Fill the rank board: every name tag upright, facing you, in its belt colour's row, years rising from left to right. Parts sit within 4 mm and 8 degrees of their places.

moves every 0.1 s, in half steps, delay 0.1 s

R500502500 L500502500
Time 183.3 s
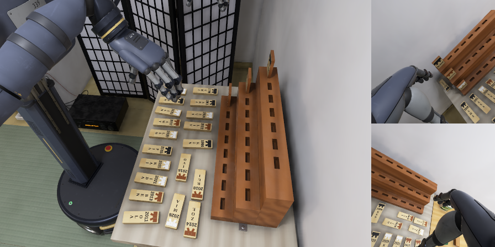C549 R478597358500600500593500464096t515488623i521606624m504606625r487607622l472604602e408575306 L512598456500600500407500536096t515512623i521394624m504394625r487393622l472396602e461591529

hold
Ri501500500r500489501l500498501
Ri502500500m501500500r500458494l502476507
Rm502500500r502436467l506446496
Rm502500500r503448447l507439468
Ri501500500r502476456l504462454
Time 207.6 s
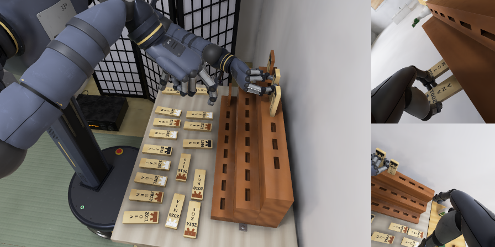C549 R496597352500600499593500464096t515488623i524605624m506606625r490540567l479539559e423575297 L561636400599502484516499599030t515475624i523430625m506430625r490457556l478458551e467637493

L496512497
L496512497
L496512499
L494508499
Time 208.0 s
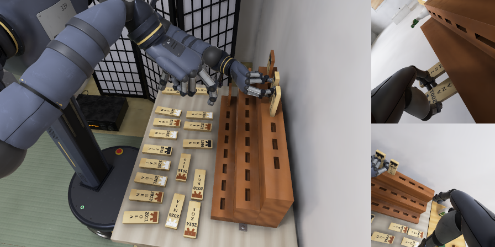C549 R496597352500600499593500464096t515488623i524605624m506606625r490540567l479539559e423575297 L561638400599502484516500599030t515475624i523430625m506430625r490457556l478458551e466639492

hold
hold
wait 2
Lt501475492i499513497m500511497
L498500498t500489498i500505499m500505499
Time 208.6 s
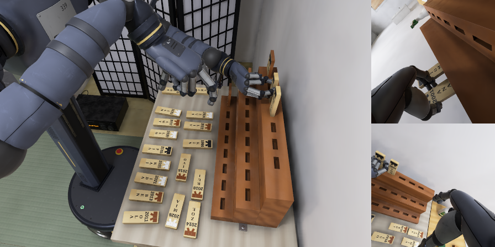C549 R496597352500600499593500464096t515488623i524605624m506606625r490540567l479539559e423575297 L561638400599502484516500599030t515475624i523430625m506430625r490457556l478458551e466639492

Lt500501500i500499500m500499500
L496500499t500502500i500498500m500498500
L494500499t500503500i500497500m500497500
L490500499t500503500i500497500m500497500
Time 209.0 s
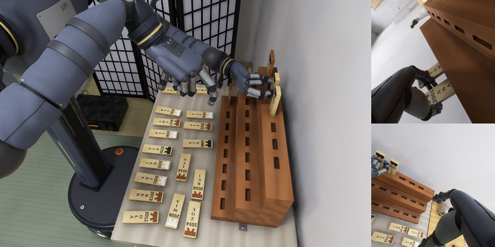C549 R496597352500600499593500464096t515488623i524605624m506606625r490540567l479539559e423575297 L561638400599502484516499599035t515477624i523427625m506427625r490457556l478458551e466639492

L484498500501500506500t500506500i500496500m500496500r500501504l501502502
L475496505502500514500i500498500m500498500l501502503
L463498517503500523500t500503500r500502507l501502505
L450506529506500531500l500501504
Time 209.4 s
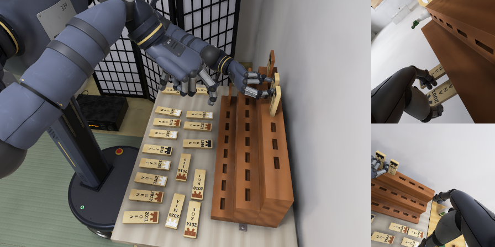C549 R496597352500600499593500464096t515488623i524605624m506606625r490540567l479539559e423575297 L558638401598510484516500599044t515482624i523424625m506424625r490458559l479460553e467635498

L444512543505502535500r500499503
L442518553505502537500r500500502l500500502
L445526559507500539500r500500502
L449530560507500539500l501500502
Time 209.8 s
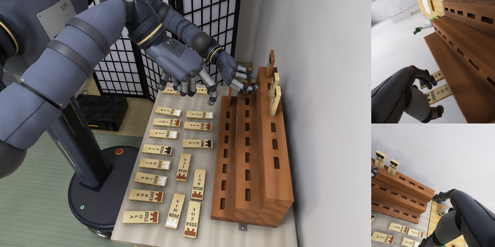C549 R496597352500600499593500464096t515488623i524605624m506606625r490540567l479539559e423575297 L544643413591540485516500599044t515483624i523424625m506424625r490459564l478461558e468624514

L453530560507500537500
L457532561507500537500r500501501
L457536561505500537500l500500501
L459538561505500537500
